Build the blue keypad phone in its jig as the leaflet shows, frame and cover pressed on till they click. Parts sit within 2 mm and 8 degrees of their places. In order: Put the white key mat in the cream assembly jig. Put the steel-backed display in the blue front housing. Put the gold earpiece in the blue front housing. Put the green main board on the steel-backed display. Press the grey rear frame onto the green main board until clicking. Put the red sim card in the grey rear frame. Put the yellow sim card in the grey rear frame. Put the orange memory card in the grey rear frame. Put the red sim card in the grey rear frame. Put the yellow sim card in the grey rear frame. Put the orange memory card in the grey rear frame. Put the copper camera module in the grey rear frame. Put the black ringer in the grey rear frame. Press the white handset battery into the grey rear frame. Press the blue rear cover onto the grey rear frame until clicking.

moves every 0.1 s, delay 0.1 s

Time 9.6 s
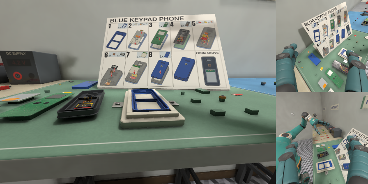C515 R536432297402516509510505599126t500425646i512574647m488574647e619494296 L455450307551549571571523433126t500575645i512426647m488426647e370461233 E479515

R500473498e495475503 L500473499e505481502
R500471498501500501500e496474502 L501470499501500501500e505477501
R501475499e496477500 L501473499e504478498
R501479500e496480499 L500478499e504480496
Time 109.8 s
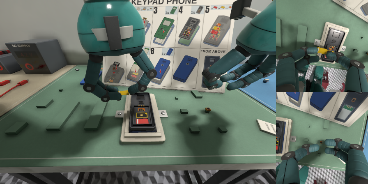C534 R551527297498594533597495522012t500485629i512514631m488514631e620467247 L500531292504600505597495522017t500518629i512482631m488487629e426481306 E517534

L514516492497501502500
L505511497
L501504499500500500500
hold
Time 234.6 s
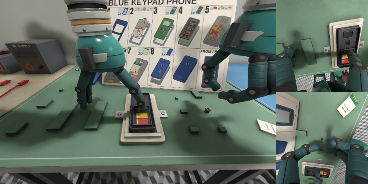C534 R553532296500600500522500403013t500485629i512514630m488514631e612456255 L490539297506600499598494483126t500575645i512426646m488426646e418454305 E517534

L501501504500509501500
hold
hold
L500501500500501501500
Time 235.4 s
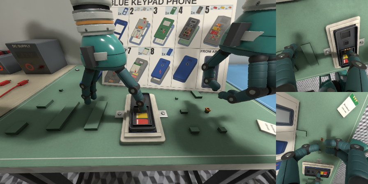C534 R553532296500600500522500403013t500485629i512514630m488514631e612456255 L491539299506600498595494470126t500576645i512426646m488426646e418454305 E517534

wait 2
L501502499
Lt500498500
L501501499
hold
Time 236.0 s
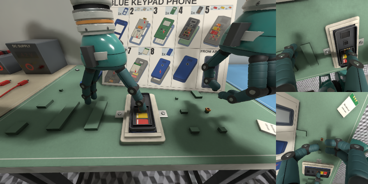C534 R553532296500600500522500403013t500485629i512514630m488514631e612456255 L491539299506600498595494470126t500575646i512426646m488426646e418454305 E517534

hold
Lt500499500
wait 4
L500499500
L500497500t500500501
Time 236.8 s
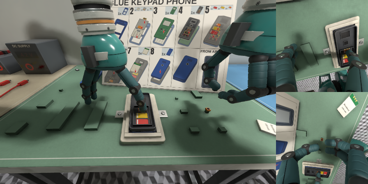C534 R553532296500600500522500403013t500485629i512514630m488514631e612456255 L491539299506600498595494470126t500574645i512426646m488426646e418454305 E517534

L500494500
L500492500
L501490500t500500499
L500490500
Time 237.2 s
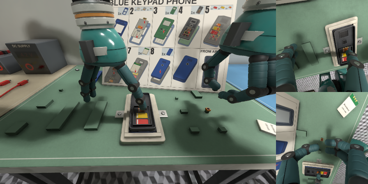C534 R553532296500600500522500403013t500485629i512514630m488514631e612456255 L491536299505600498595495470126t500575646i512426646m488426646e418453305 E517534

L500493500
Lt500501500
hold
hold
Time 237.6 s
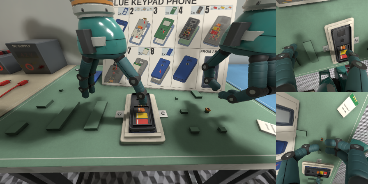C534 R553532297500600500522500403013t500485629i512514630m488514631e612456255 L491533299505600498595495470126t500575645i512426646m488426646e418451305 E517534

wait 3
L499503499500495500500
L498506497500491500500
L497508497500491500500
L498508498500492500500e500501501
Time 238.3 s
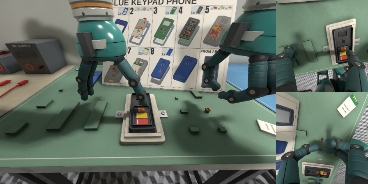C534 R553532296500600500522500403013t500485629i512514630m488514631e612456255 L491534299505600498597495475126t500575646i512426646m488426646e418452305 E517534

L499508499
L500507499
L500505500
L500504500
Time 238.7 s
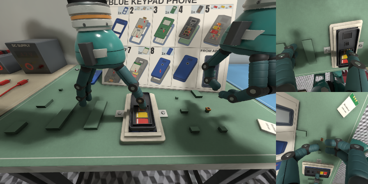C534 R553532297500600500522500403013t500485629i512514630m488514631e612455255 L490538298505600499598495484126t500575646i512426646m488426646e418453305 E517534

L500502502500503500500
L501502503500507500500t500499500
L502502503500509501500
L502502502500509501500
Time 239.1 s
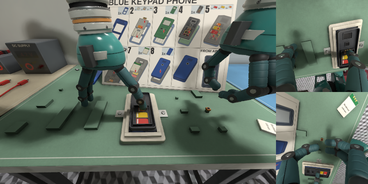C534 R553532297500600500522500403013t500485629i512514630m488514631e612455255 L490538299506600499598494479126t500576645i512426646m488426646e418453305 E517534

L501501501500506501500
hold
L500499500
L500497500t500499501
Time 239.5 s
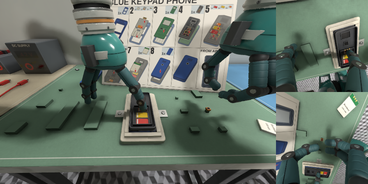C534 R553532296500600500522500403013t500485629i512514630m488514631e612455255 L491539299506600498595494471126t500576645i512426646m488426646e418453305 E517534

L499494500
L499492500
L500490500
L501489500
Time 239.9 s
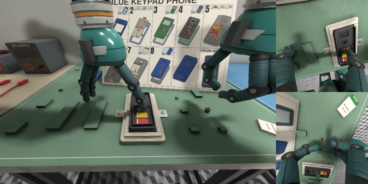C534 R553532297500600500522500403013t500485629i512514630m488514631e612455255 L490537299505600498595495470126t500575646i512426646m488426646e418452305 E517534

L500493500
hold
hold
hold
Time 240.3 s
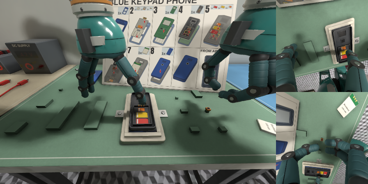C534 R553532297500600500522500403013t500485629i512514630m488514631e612455255 L490533299505600498595495470126t500575646i512426646m488426646e418451305 E517534

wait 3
L497498501501493499500t500492499i500509500m500509500
L493495502502485499500t500489499i500513500m500513500
L487492503503476499500t500490499i500512500m500512500
L483491505504468499500t500492500i500511500m500512500e483489490
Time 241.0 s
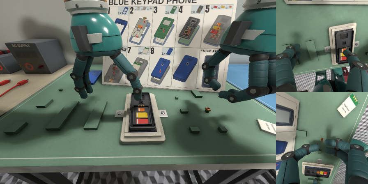C534 R553532296500600500522500403013t500485629i512514630m488514631e612455255 L488532300506600501599494485112t500566646i512437647m488436647e415450304 E517534

L480490506504463498500t500493500i500512500m500512500
L478489506504460497500t500493500i500512500m500512500
L476491507503458497500t500493500i500511500m500512499
L476491508503458496500t500493500i500512494m500512494
